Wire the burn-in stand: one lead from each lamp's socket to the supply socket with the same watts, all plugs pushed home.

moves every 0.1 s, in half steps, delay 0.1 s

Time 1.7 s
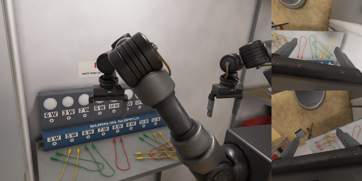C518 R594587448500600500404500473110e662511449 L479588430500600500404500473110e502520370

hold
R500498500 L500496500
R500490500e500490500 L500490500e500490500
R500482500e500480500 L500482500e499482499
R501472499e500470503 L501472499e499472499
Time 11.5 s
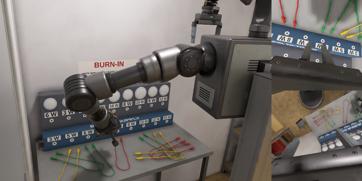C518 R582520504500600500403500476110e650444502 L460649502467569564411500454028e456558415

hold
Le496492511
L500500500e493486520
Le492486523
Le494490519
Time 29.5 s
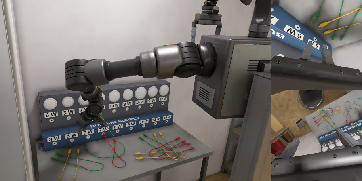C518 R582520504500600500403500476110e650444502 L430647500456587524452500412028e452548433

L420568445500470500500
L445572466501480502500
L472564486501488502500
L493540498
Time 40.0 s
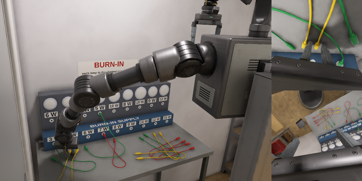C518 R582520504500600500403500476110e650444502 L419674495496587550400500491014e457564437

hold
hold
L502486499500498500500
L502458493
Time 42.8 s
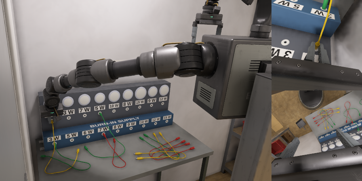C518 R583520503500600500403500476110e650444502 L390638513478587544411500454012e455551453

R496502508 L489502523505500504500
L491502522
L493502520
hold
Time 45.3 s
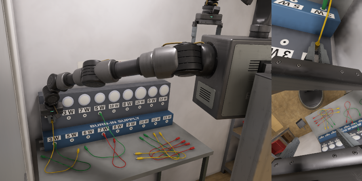C518 R582520503500600500403500476110e650444502 L389639514480590539411500455012e459553464

L500500497
hold
hold
hold
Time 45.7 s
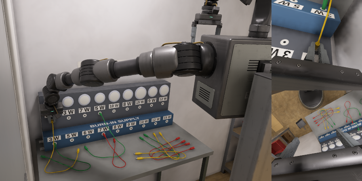C518 R582520504500600500403500477110e650444502 L389639514480590539411500455012e458552462

R500500500 L502500499500500500516
hold
L503500500
hold
L500498500
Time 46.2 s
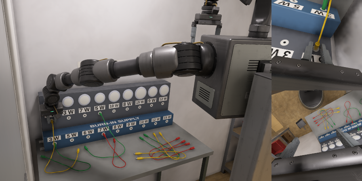C518 R582520504500600500403500476110e650444502 L389639514480590539411500455028e458552461

hold
L504490489
L514470472
L528460444502498499500
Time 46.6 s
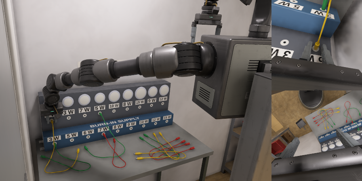C518 R582520504500600500403500476110e650444502 L390638513480590539411500455028e455549454

L544466418503496500500e471456343
L561486411503494500500
L582508430502494503500
L608536461503492500500
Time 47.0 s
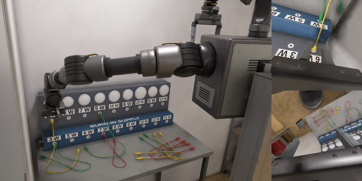C518 R582520503500600500403500476110e650444502 L399633497478589539412500452028e451540426

L620554491503490500500
L618562512504490499500
L617566521506492501500
L610568521504492502500
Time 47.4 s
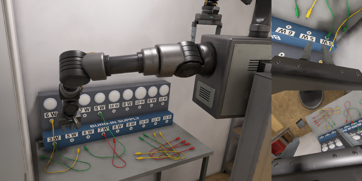C518 R582520504500600500403500476110e650444502 L422643496474588540416500446028e451541422

L604576520503492500500
L584580520501492502500
L548576514501496502500e511556539
L519564509501498502500
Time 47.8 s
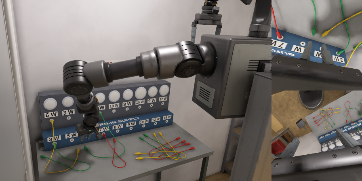C518 R582520504500600500403500476110e650444502 L441659500471587540419500441028e453553429

L501534504
hold
L500498500
hold
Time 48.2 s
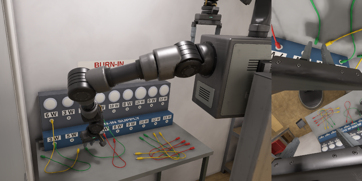C518 R582520504500600500403500476110e650444502 L442665501470587540419500441028e454556431

hold
hold
hold
L498500501
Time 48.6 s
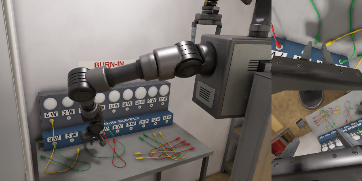C518 R582520504500600500403500476110e650444502 L442665501470587540419500441028e454556431

hold
hold
hold
hold
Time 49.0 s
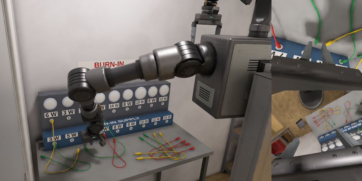C518 R582520504500600500403500476110e650444502 L442665501470587540419500441028e454556431

L491520512500502500500
L482538523
L480546527500504500500
L483538525
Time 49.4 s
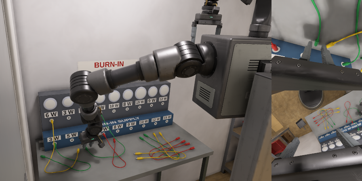C518 R582520504500600500403500476110e650444502 L440670504471587541419500442028e455559434

L491522514
hold
L500500500
hold
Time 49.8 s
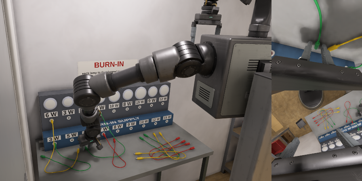C518 R582520504500600500403500476110e650444502 L438674506471587541418500443028e457564438

hold
L500500500500500500472
hold
hold
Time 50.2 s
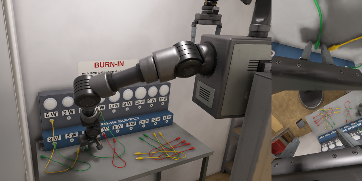C518 R582520504500600500403500476110e650444502 L438674506471587541418500443017e457564438

L502498499
hold
hold
L500488497
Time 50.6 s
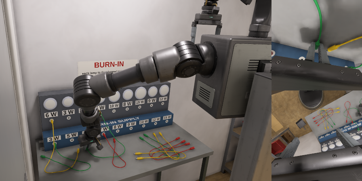C518 R582520504500600500403500476110e650444502 L438674506471587541418500443012e457564438

L501466494
L487452482500504500500
L464452464500512500500
L440466462500516500500
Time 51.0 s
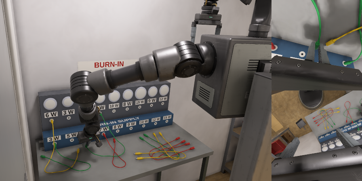C518 R582520504500600500403500476110e650444502 L435666503473587542416500446012e455557433

L426486477500518500500
L430500502500514500500
L450508527500508500500
L475506533500504500500
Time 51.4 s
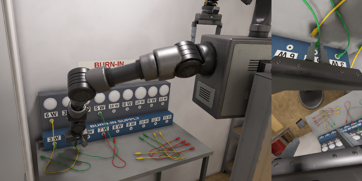C518 R582520504500600500403500476110e650444502 L422665502477587545411500454012e455557433

L491502519
hold
hold
hold
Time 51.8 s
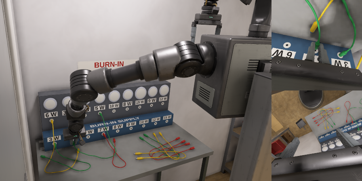C518 R582520504500600500403500476110e650444502 L421665504477587545411500455012e455558435

hold
hold
hold
L502500499
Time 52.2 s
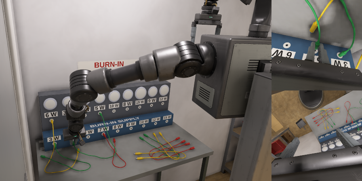C518 R582520504500600500403500476110e650444502 L421666504477587545411500455012e455558435

L502500499
hold
hold
hold
L497500510
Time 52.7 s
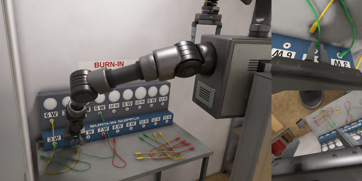C518 R582520504500600500403500476110e650444502 L421666504477587545411500455012e455558435

L491498519
L489498523
L489500523
L489500526503500500500
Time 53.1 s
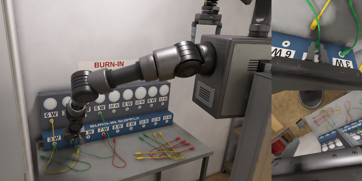C518 R582520504500600500403500476110e650444502 L419666507477587544411500455012e456560438

L487500527504500502500
L488500524
L489500525
R496502508
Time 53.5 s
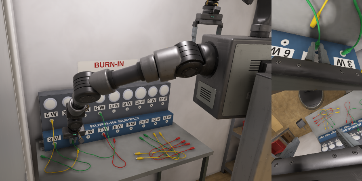C518 R583520503500600500403500476110e650444502 L418666509478587545411500455012e456561440

hold
hold
L497500510503500500500
L501500502500500500500
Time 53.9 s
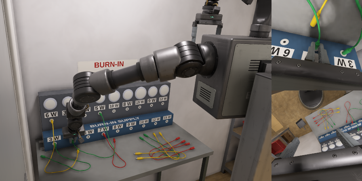C518 R583520503500600500403500476110e650444502 L418666509477587544411500455012e456561440

L502500499
L502500499
Le499496506
hold
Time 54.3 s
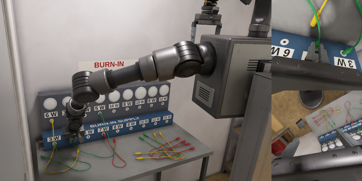C518 R582520504500600500403500477110e650444502 L418666509477587544411500455012e456560439

hold
hold
L503500500500500500516
hold
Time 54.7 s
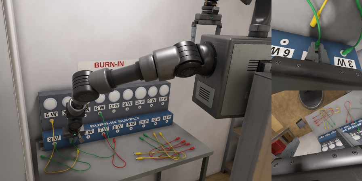C518 R582520504500600500403500476110e650444502 L418666509477587544411500455012e456560440

L502500499
hold
L503488490500502500500
L512466476500504500500
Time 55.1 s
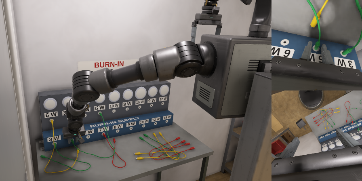C518 R582520504500600500403500476110e650444502 L418666509477587544411500455028e456559439

L530460453500514500500
L553476426500532500500
L559504424500538500500
R500498497 L544528442502528499500
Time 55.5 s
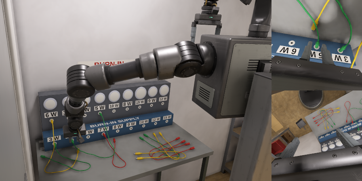C518 R582520504500600500403500476110e650444502 L426660498483587547405499468028e453551427

L526534471502516499500
L510522490
L503506500
hold
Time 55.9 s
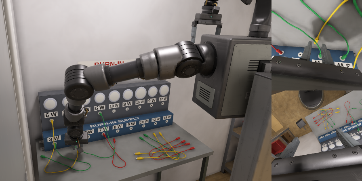C518 R582520504500600500403500476110e650444502 L430665492489586549403500477028e453552426

hold
hold
hold
hold
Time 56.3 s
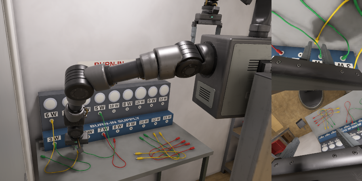C518 R582520504500600500403500476110e650444502 L430665492489586549403500477028e453552426

hold
L500498500
hold
hold
